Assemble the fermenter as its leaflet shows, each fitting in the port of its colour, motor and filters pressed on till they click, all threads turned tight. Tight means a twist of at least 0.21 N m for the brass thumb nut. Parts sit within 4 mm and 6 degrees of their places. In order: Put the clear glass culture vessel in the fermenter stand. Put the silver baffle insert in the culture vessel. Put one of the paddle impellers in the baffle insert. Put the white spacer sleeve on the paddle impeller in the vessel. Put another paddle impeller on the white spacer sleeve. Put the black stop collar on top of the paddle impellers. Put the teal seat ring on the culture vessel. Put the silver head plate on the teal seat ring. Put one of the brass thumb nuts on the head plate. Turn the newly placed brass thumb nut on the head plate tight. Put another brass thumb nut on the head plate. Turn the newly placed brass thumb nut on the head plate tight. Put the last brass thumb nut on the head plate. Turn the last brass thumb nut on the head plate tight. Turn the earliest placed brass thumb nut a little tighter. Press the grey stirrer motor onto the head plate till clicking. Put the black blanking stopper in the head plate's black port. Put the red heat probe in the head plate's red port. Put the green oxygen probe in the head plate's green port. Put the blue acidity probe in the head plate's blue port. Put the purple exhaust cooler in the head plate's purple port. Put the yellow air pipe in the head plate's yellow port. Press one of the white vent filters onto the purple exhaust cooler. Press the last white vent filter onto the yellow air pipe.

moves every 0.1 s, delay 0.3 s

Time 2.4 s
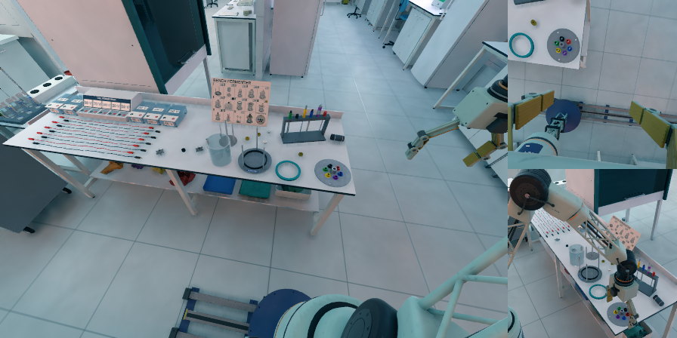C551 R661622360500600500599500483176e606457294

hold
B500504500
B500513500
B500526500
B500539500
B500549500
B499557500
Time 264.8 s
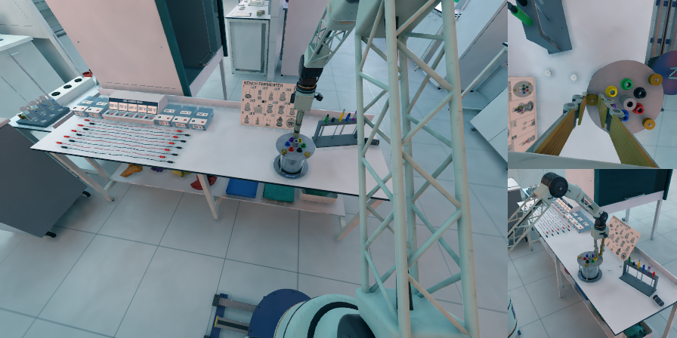C551 R559667454500600499472499404029e558504366

hold
R500500500500501500500
R500500500500501500510
hold
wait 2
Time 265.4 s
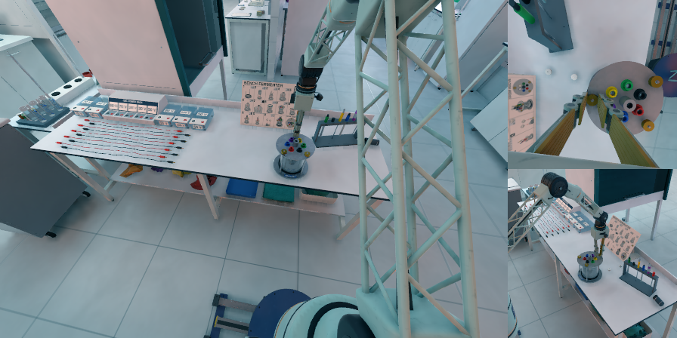C551 R559667454501600499481500402027e558504366

hold
hold
R500496500
R500492500
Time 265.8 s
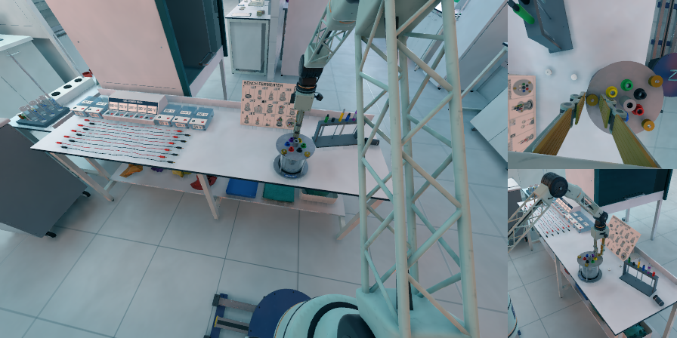C551 R559667454500600499480500402038e558504366

R500485500
R500481500
R500483500
R500488500
R500495500
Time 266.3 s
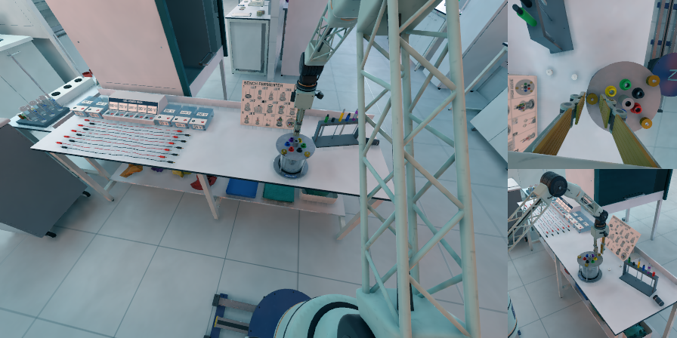C551 R559664454501600500480500402038e558502365

hold
hold
hold
B500497500
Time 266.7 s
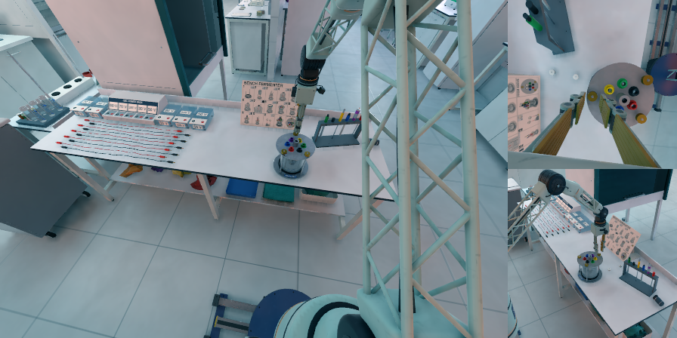C551 R559658454501600500480500402038e558500362

B500489500
B500477500
B500465500
B500454500
B500446500
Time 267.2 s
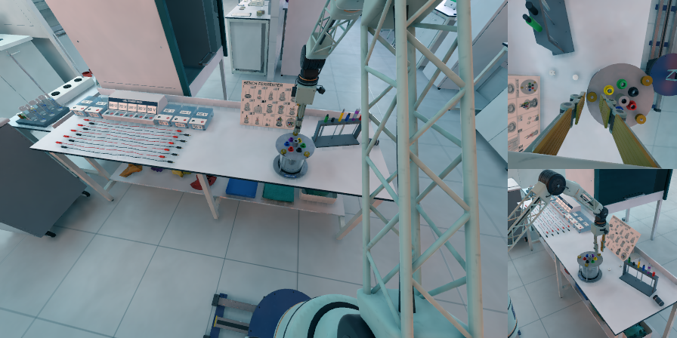C551 R559658454501600499480500402038e558500362

B500440500
B500437500
B501437501
B501440501
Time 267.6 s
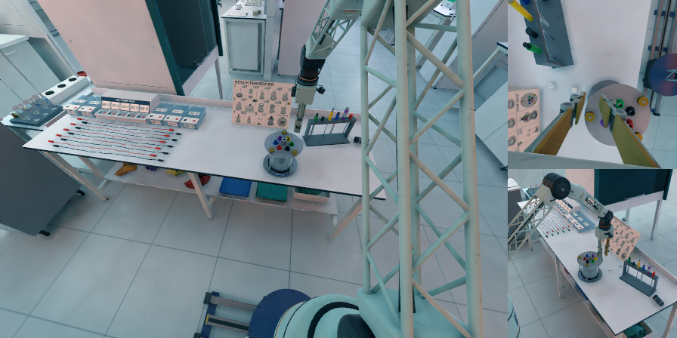C551 R559658454501600499480500402038e558500363

B500445500
B500451500
B500460500
B500472500
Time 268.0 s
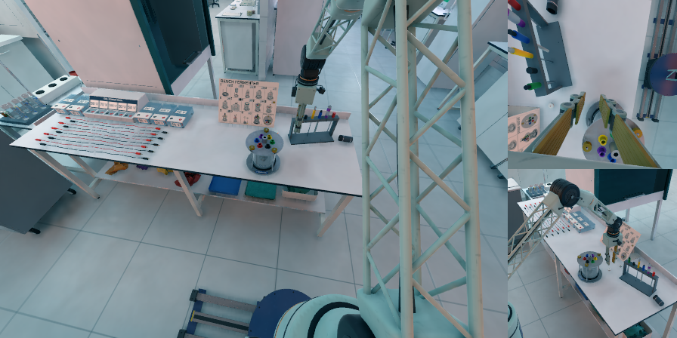C551 R559658454500600499480500402038e558500362

B500485500
hold
hold
hold
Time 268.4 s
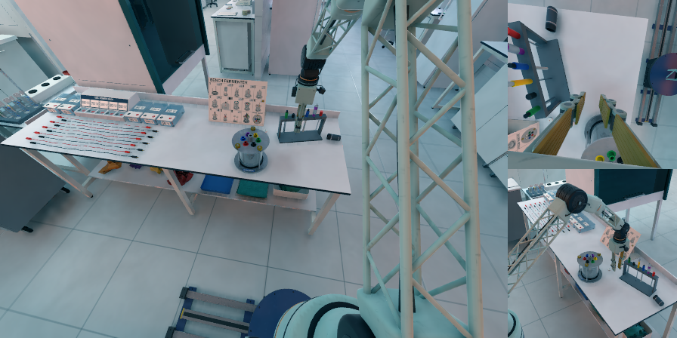C551 R559658454500600499480499402038e558500363

hold
hold
hold
R500495500
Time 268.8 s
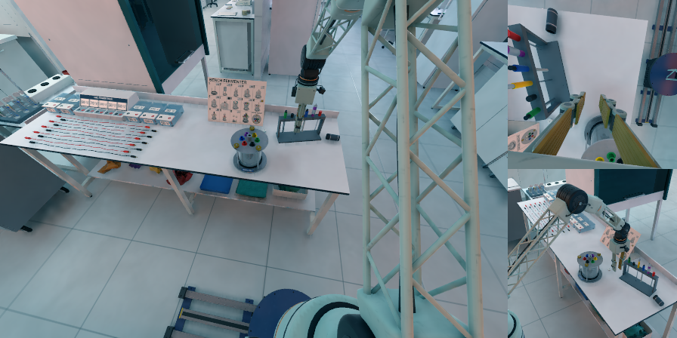C551 R559658454500600499480500402038e558500362

R502490501500500500503
R509489504
R519494509500500500506
R532502516
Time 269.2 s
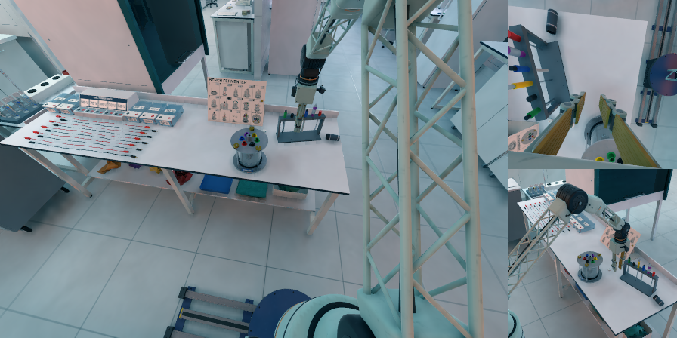C551 R559657454500600499480500402038e558499362

R542508521500501500503
R548512523
R549514524501501500504
R548515524501500500500
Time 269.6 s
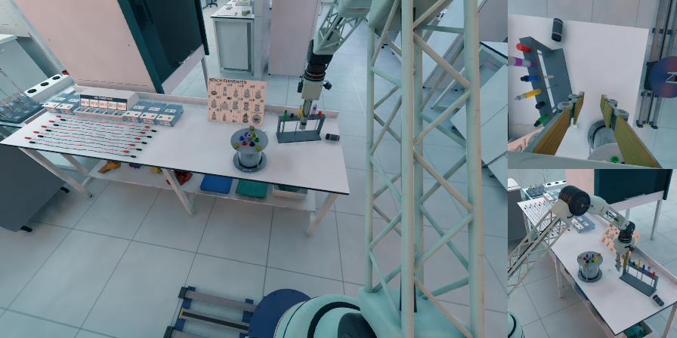C551 R569655459501600499480499402046e562501363

R548517524501500500504
R549517524
R549517523502501499503
R548519524
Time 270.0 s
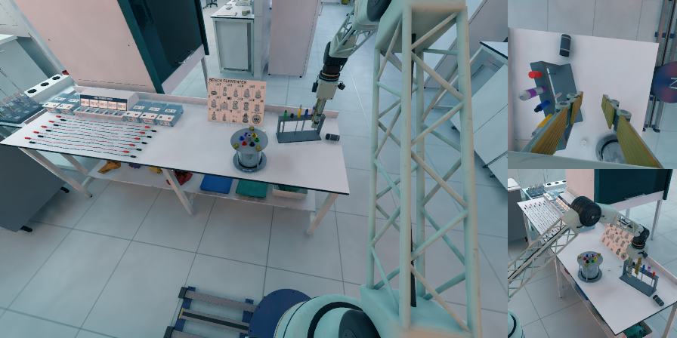C551 R589661469499600498479498402054e574512370

R547521524502501499504
R546523523
R546525522502500498503
R544529522
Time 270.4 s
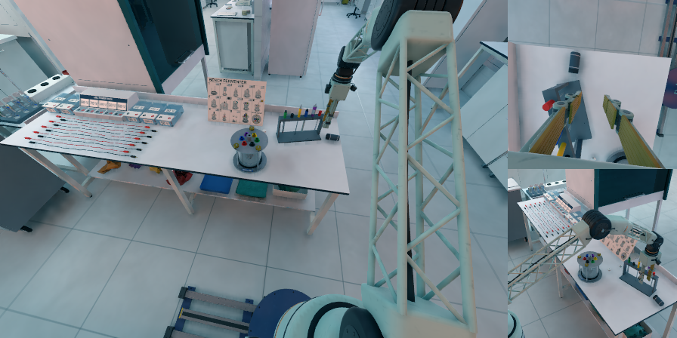C551 R609668479499600498478498402061e586528377

R541533521
R532537517503501499500
R523538512
R512530507
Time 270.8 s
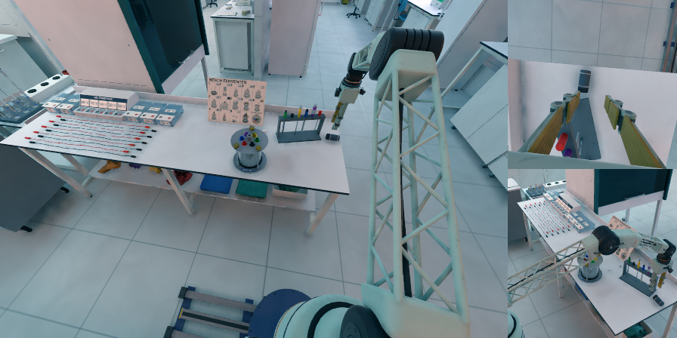C551 R627679488499600498478498402065e597548383

R504521504
R500509502
hold
hold
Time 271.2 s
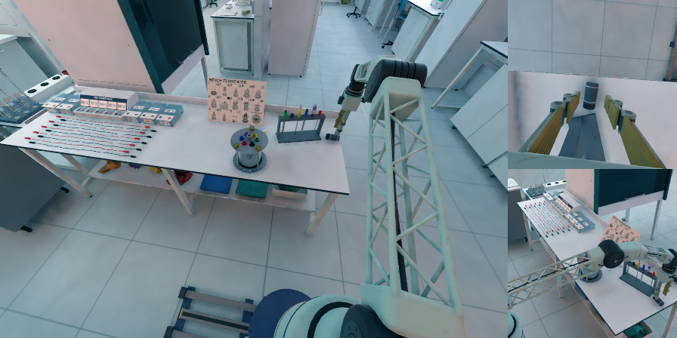C551 R635692492499600499477499403065e603568386

R499499500
R499500500
hold
R500502500
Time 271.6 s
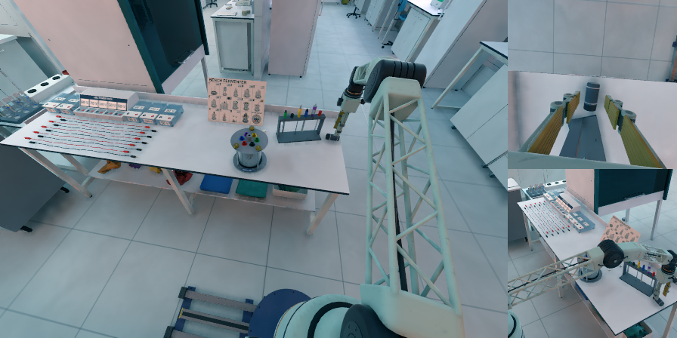C551 R636694493500600500477500403065e603568387

R500506500
R500513500
R500521501
R500527501
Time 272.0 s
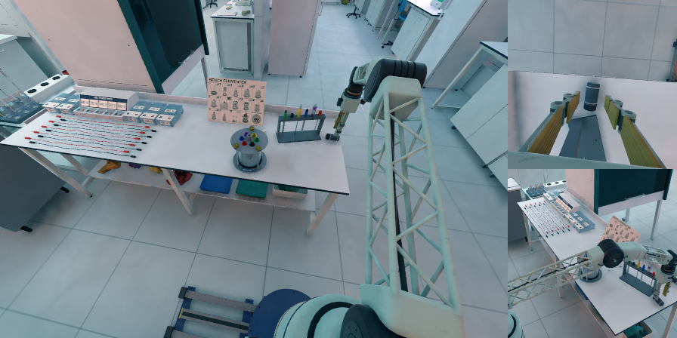C551 R635694493500600500477500403065e603567387

R500529501
R500524500500501499500
R500517500
R499509500
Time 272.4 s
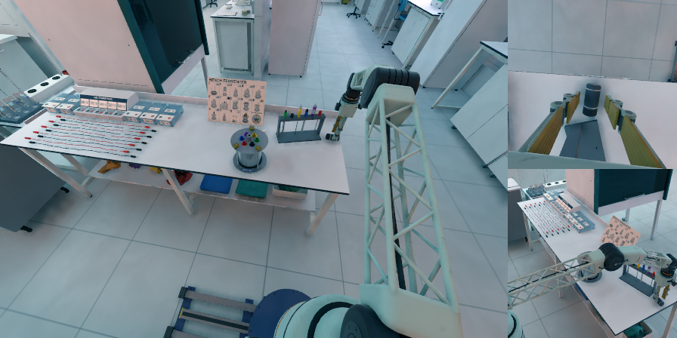C551 R635703493500600500477500403065e603574388

hold
hold
hold
hold
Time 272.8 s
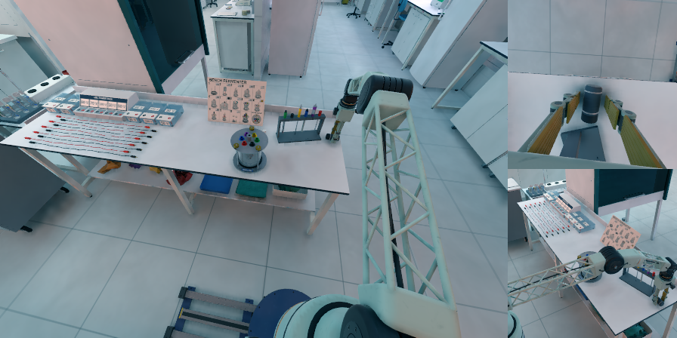C551 R635710493500600499476500403065e603580389

R501501500500500500460
R501500500500500500460
R500500500500500500460
R499500500500500500468
hold
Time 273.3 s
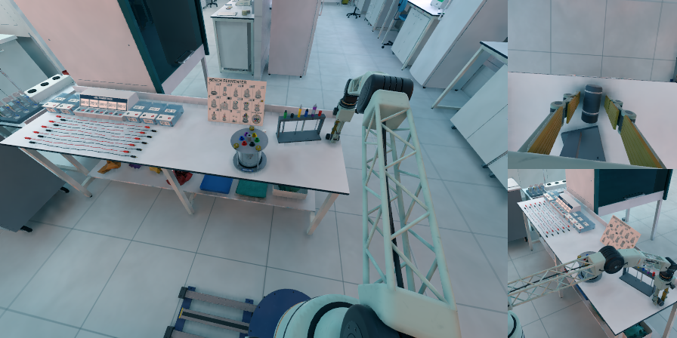C551 R635710493501600500476500403065e603579389

hold
hold
hold
R500494500
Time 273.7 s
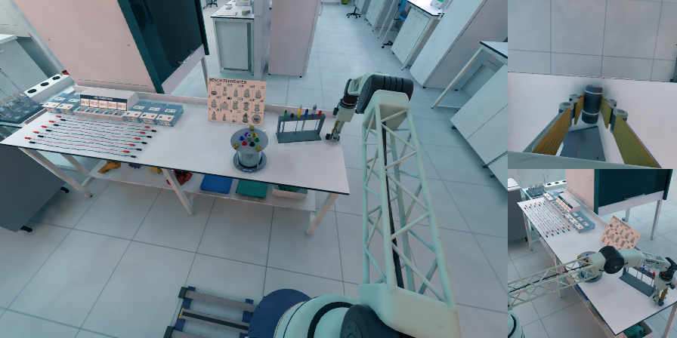C551 R635710493501600500476500403040e603579389

R500485500
R497469498500499499500
R493456495499499498500
R484450489498498495500
R476453483497497492500
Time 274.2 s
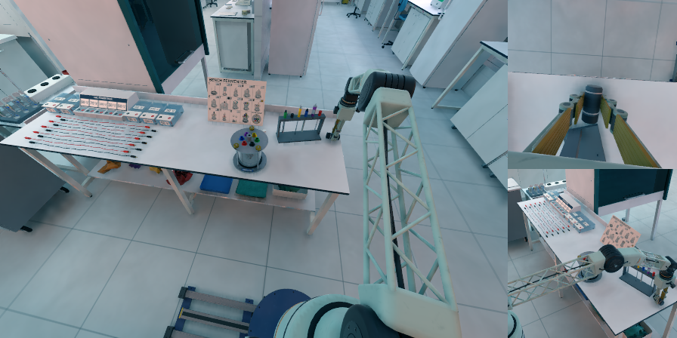C551 R635706493501600500476500403040e603577389

R466461478496495488500
R459466475495495486500
R455474473495494484500
R453479472495494484500
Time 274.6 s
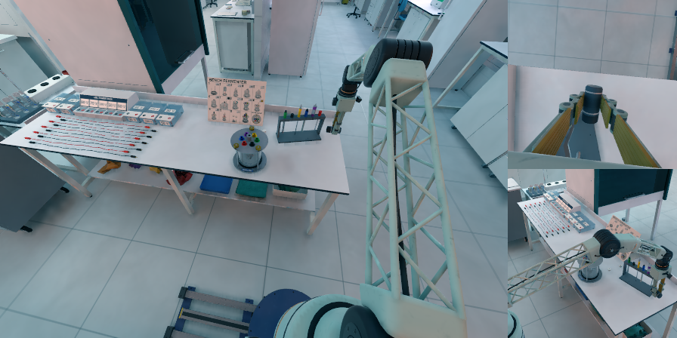C551 R628688487509600500480502402040e596554385

R451482472495494484500
R449483473495495483500
R448484475496495483500
R448484476497494482500
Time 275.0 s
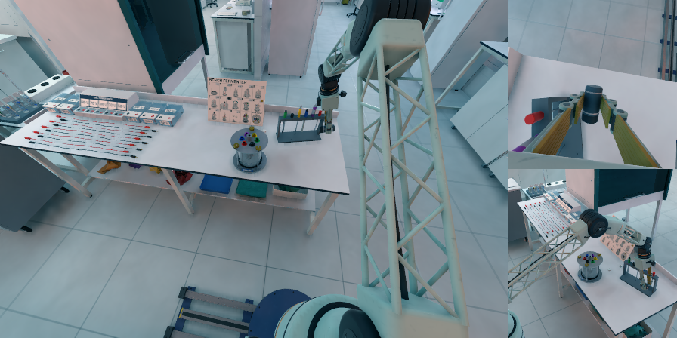C551 R610678476530595499490502401040e576532381

R449484477497494483500
R448483479498494483500
R447484479498495483500
R447484480499495482500
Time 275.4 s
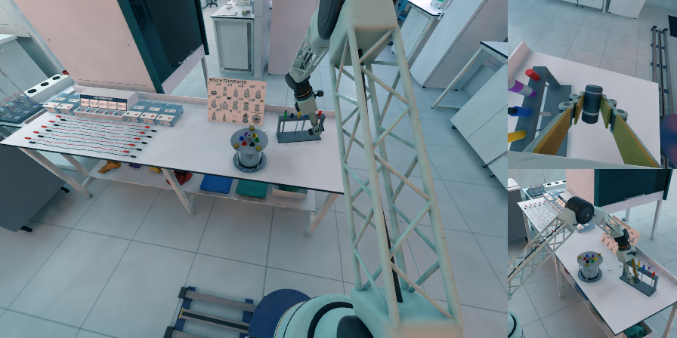C551 R589672465552585501499502400040e552521377

R446484482500495482500
R446485484500495482500
R445485485501495482500
R445485486501494482500
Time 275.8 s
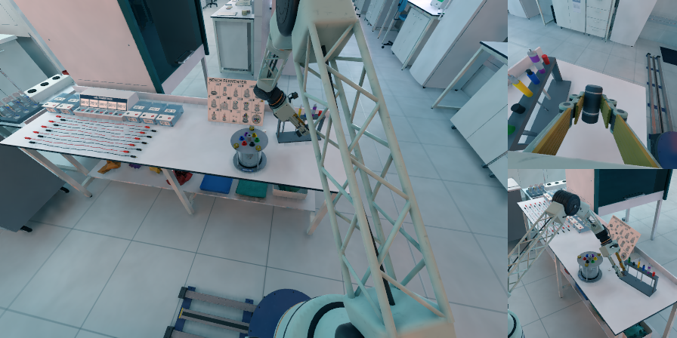C551 R567665456570571507509501400040e529518372

R444485487502494482500
R444484488503494482500
R444485489503494482500
R445485490504494482500
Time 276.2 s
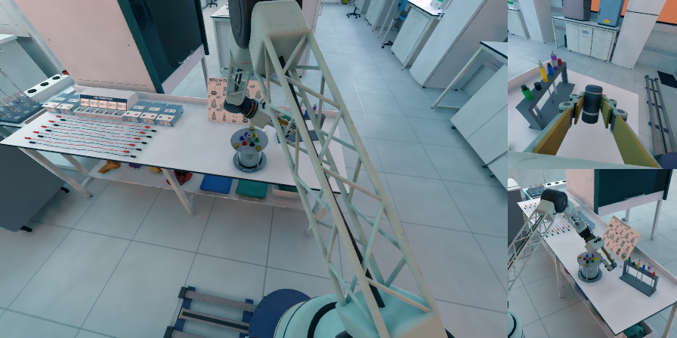C551 R545659450584553515518500402040e505522368

R444485492505494482500
R443486493505494483500
R443489494505494483500
R445491496505494483500
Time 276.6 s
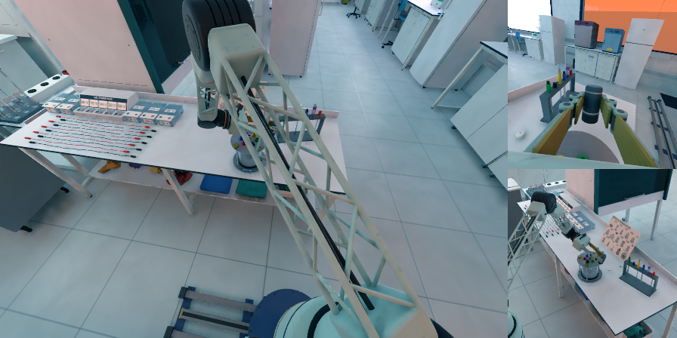C551 R522652445592531525527500404040e483531362

R453499497505495485500
R465507498504496488500
R481512500503496493500
R493514500
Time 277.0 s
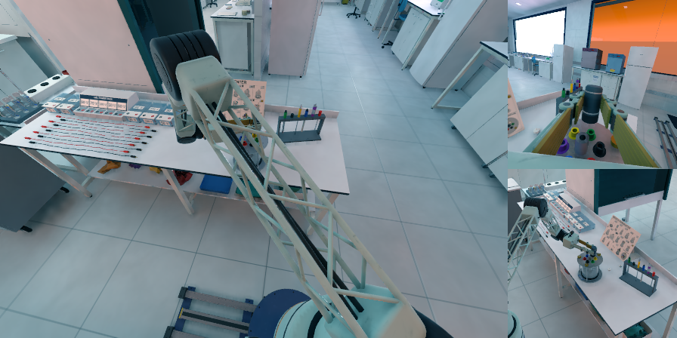C551 R499648443594509534534500406040e465544357

R500509500500499499500
R501504500
hold
hold
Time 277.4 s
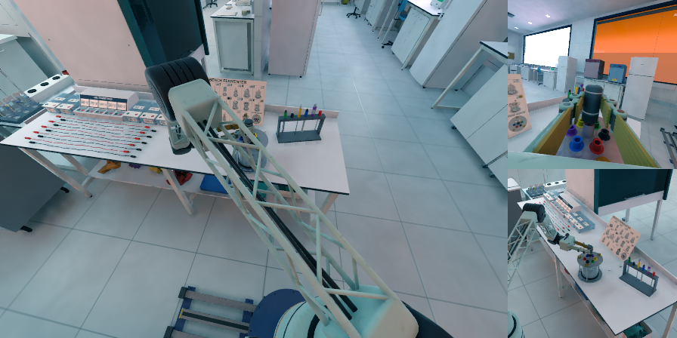C551 R491652442593500538538500407040e457557356

R500501500
R500503500501500500500
R500504499
R500505499
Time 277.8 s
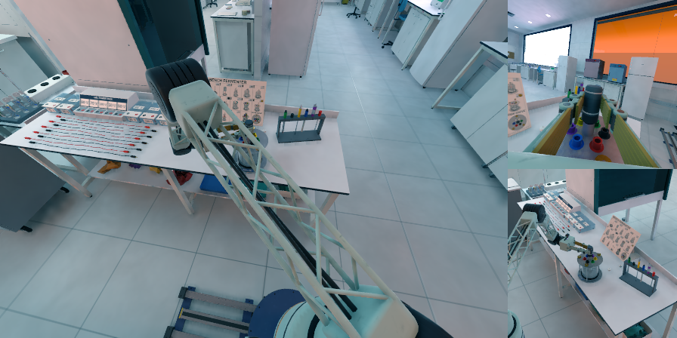C551 R491653442593500538538499407040e457558356

R500505500
R500505500
R500505500
R500505500
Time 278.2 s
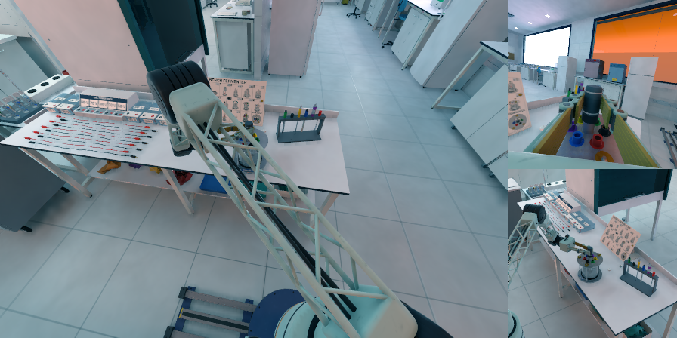C551 R491655442593499538538500407040e457559357

R500505500
R501505500
R500505500
R500505500
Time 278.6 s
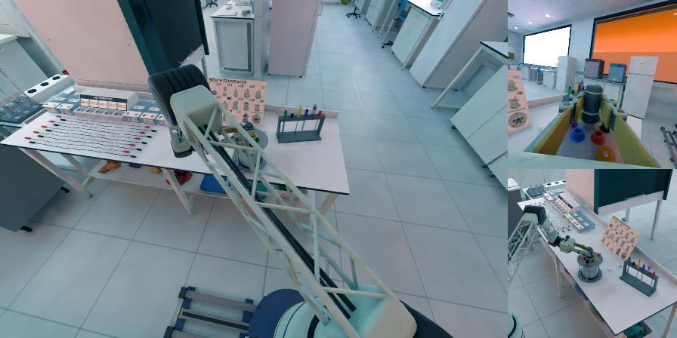C551 R491657442593500538538500407040e456561357

R500506500
R500508500
R500510500
R500511500
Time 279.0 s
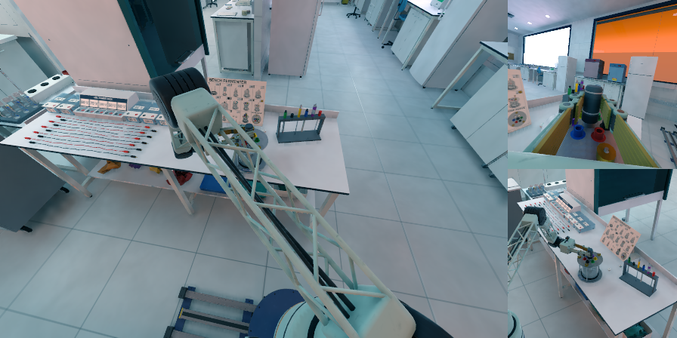C551 R491659442593499538538500407040e456563358

R500512500
hold
hold
hold
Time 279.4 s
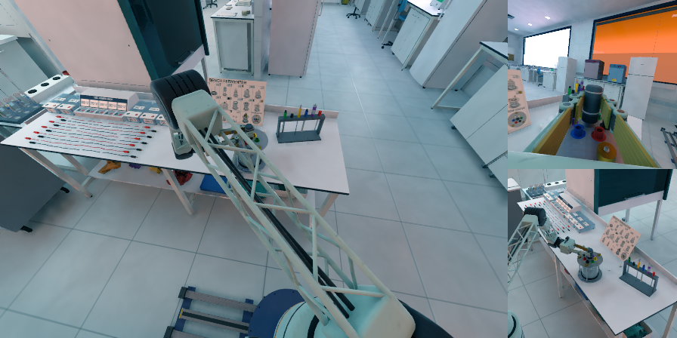C551 R491659443593498537538501407041e456565358

hold
R500508499
R500507499
R500506499
R500505499
R500504499
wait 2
R500500500500500500500
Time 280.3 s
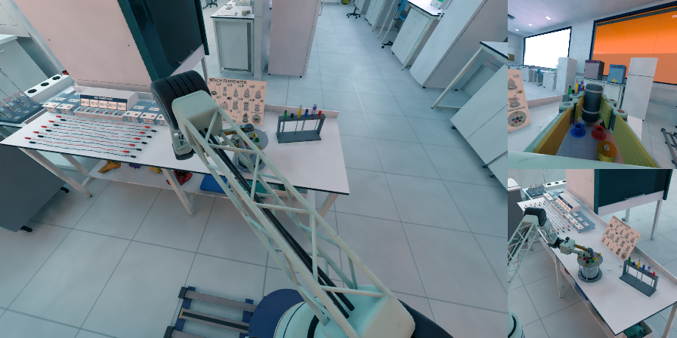C551 R491660442593498538538500407040e456565358

hold
hold
hold
R500500500500500500518
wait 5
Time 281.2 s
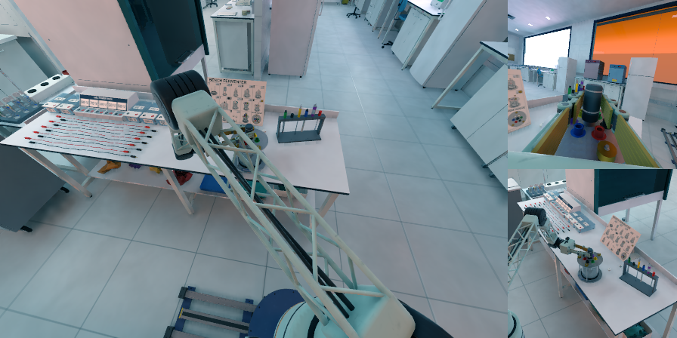C551 R491660442593498538538500407052e456565358

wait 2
R500497500500500501500
R499490500499500502500
R500476499
R500463499
R502457501500501501500
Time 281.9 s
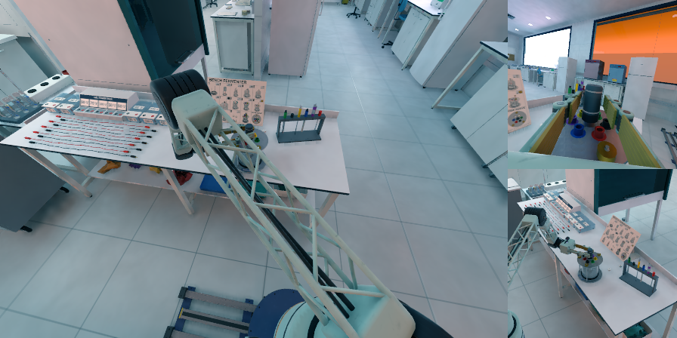C551 R491659442593498538538500407059e456564357

R504457504499501503500
R512467510497500507500
R519476516496500512497
R525486521494500515500
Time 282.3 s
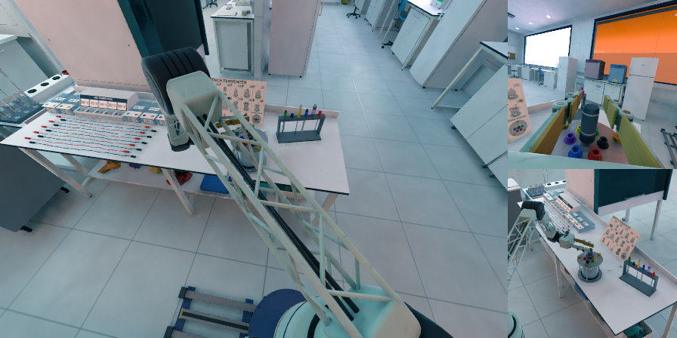C551 R492644442592501538538500408058e458552355

R527491524493499517495
R527495524493498518500
R527498524493498519500
R527501524492498519500
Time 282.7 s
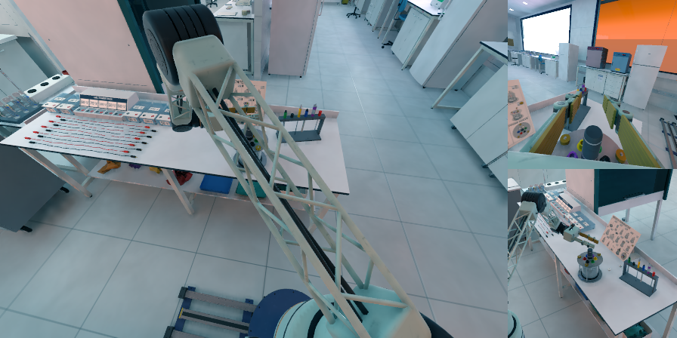C551 R500635449591518538538500408053e468534354

R527502523492498519500
R527503523492497519500
R528504524492497519496
R528505524492498519500
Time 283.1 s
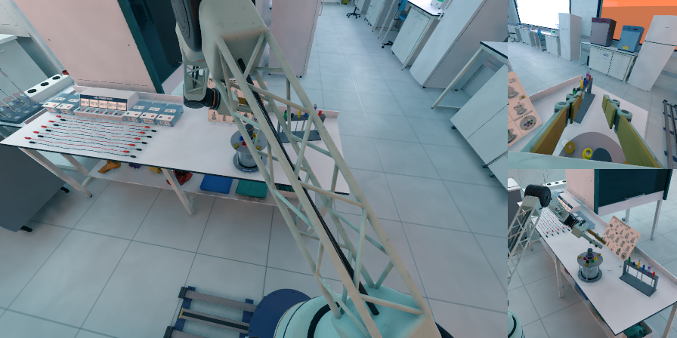C551 R511635460583543536540500408053e483519355

R528505524492498520494
R527505523492498520500
R528505523493497519500
R528507524493497519500
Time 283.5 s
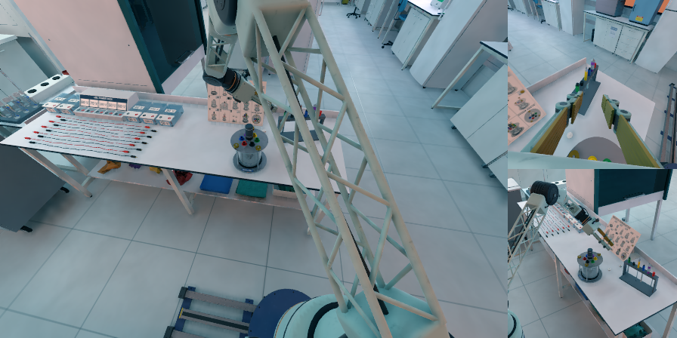C551 R522637470569566530541499409047e500510358

R528508524492498519500
R528508524492498519500
R527510524492498518496
R528510524493498518500
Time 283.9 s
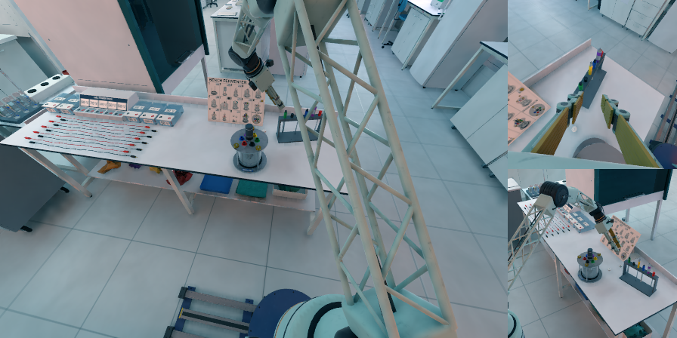C551 R533639480549584523544499410047e517507362

R527511524493498519495
R528514523492498519500
R527517523492498518500
R525522522493498517500
